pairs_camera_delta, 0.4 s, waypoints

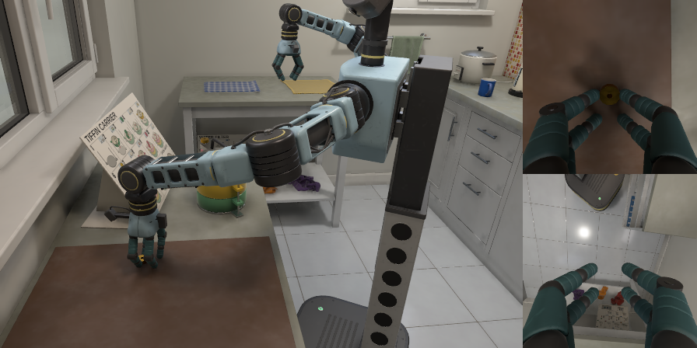R 98 -369 1549, -2 90 44, -97 9 -24, 29, tips 19 -23 131, 19 23 131, -19 24 132, -19 -23 131. L -265 198 973, -2 90 44, 12 -43 89, 22, tips 19 19 131, 19 -20 131, -19 -18 130, -19 18 130. Base. Camera 636, 2 -90 -44

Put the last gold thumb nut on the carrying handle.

R: position x=+0 y=+0 z=+0 grip=+1 thumb thumb_x=+0 thumb_y=-1 thumb_z=+0 index index_x=+0 index_y=+0 index_z=+0 middle middle_x=+0 middle_y=+0 middle_z=+0 ring ring_x=+0 ring_y=+1 ring_z=+0 | L: position x=+0 y=+0 z=+0 grip=-19 thumb thumb_x=+0 thumb_y=-25 thumb_z=-13 index index_x=+0 index_y=+37 index_z=-20 middle middle_x=+0 middle_y=+34 middle_z=-17 ring ring_x=+0 ring_y=-34 ring_z=-18 | base forward=+0 left=+0 turn_left=+0.0
